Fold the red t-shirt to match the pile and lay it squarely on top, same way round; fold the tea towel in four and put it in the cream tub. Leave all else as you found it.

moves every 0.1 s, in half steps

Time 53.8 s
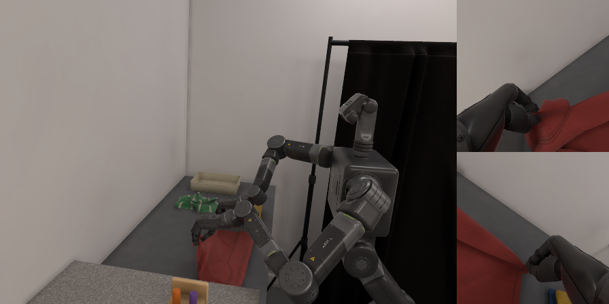C515 R500676594469595510411468531000t512542624i521548625m505551627r487547621l472549609e568595639 L482657517460591507590541485000t516463625i523449626m507451626r487453622l472451609e558644442

L526490495501500508500
L518492497501500506500
L512496498
hold
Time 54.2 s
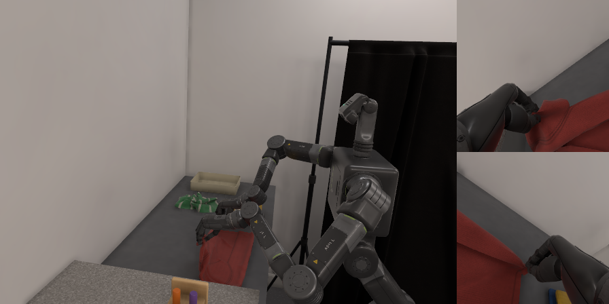C515 R500676594469595510411468531000t512542624i521548625m505551627r487547621l472549609e568595639 L485657517457590507589544486000t516463625i523449626m507451626r487453622l472451609e561645440

hold
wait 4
R502494500 L504490499500500502500
R504492501500502502500 L508484499501500504500
R506488501 L513476495501500506500
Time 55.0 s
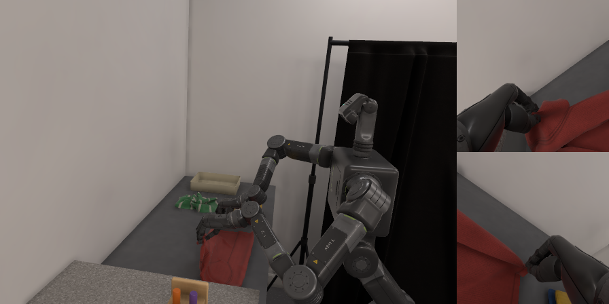C515 R500675594469594510411467532000t512542624i521548625m505551627r487547621l472549609e568594639 L485655517456589507588545486000t516463625i523449626m507451626r487453622l472451609e561645440

R508488500502502502500 L517474495501500506500
R508488500 L521476494501500508500
R508492499500502502500 L523482494501500508500
R508494500e497492496 L523490494501500506500
